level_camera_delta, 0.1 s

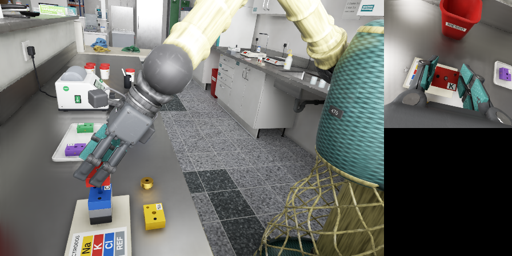R -164 271 382, -57 81 -16, -26 0 96, 53. Camera 413, 4 42 91, 100 -10 0

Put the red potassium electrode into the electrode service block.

R500505500500500500492
